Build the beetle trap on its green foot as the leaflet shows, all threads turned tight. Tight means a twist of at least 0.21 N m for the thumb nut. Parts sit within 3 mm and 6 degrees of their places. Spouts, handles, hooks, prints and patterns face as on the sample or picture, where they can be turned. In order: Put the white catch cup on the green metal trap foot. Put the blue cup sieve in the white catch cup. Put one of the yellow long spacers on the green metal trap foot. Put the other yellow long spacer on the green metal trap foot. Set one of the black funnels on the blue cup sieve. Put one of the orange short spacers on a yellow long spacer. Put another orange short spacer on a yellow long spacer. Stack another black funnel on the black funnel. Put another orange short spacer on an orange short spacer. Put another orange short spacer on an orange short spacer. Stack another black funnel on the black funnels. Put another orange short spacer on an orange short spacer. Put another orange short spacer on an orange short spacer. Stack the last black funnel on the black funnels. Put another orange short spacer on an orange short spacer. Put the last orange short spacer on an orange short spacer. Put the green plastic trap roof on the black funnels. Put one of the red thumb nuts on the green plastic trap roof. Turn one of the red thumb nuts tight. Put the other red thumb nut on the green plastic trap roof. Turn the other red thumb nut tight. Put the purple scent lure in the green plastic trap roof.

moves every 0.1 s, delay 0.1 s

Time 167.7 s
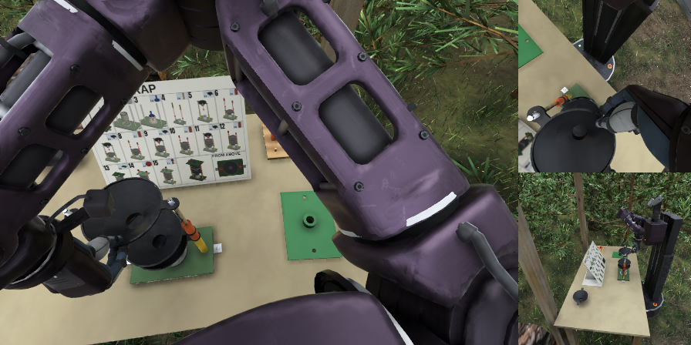C557 R450588275487572568515569429000t513536605i520544605m505544605r492536547l482535543e492516305

R500506499503500500500e495506499
R501505499502500500500
R501506499
R500506499
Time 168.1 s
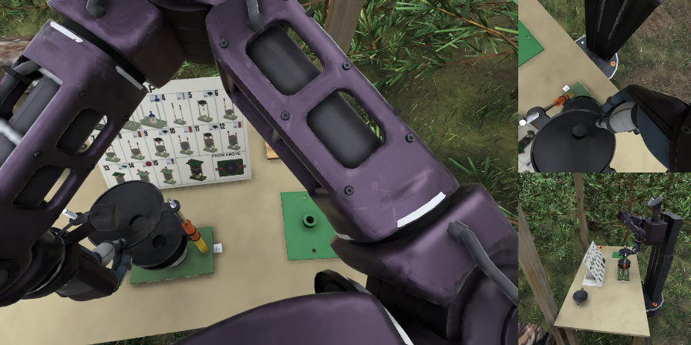C557 R450590275486570570515571432000t512536605i520544604m505544605r492536547l482535543e490518305

hold
hold
hold
R500505500
R500512500e496514504
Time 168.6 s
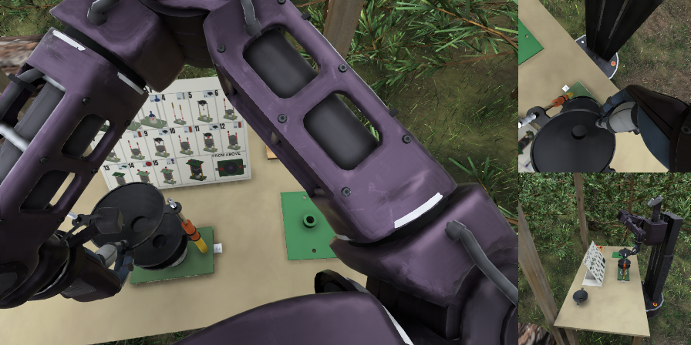C557 R450591275486570570515571431000t512536605i520544604m505544605r492536547l482535543e490519305

R500524499501500500500e493530508
R500532499e493542511
R500533499e494543509
R500527500e497537507
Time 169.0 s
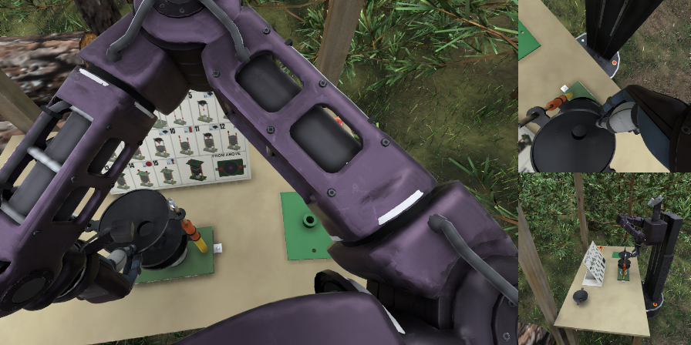C557 R450602275486570570515572432000t512536605i520544604m505544605r492536547l482535543e487533308

R500519499e500527506
R500513499e500519503
Re499510500
R500502499
